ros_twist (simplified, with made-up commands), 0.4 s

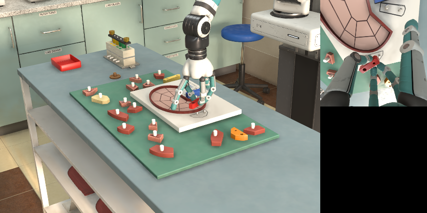R 586 134 925, -2 0 -100, -32 95 1, 18, tips 0 -18 146, 102 -33 138, 9 13 146, -10 14 146, -94 -30 143. Base. Camera 1436 1347 1586, -45 -79 -42, -86 52 -4

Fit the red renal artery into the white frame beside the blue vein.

twist: {linear: {x: -0.169, y: -0.183, z: -0.002}, angular: {x: 0.00, y: 0.06, z: -1.54}}
gripper: {position: 0.003}
thumb: {thumb_x: 0.000, thumb_y: 0.000, thumb_z: 0.000}
index: {index_x: 0.000, index_y: 0.000, index_z: 0.000}
middle: {middle_x: 0.000, middle_y: 0.000, middle_z: 0.000}
ring: {ring_x: 0.000, ring_y: 0.000, ring_z: 0.000}
little: {little_x: 0.000, little_y: 0.000, little_z: 0.000}
cmd_vel: {linear: {x: 0.000, y: 0.000}, angular: {z: 0.000}}
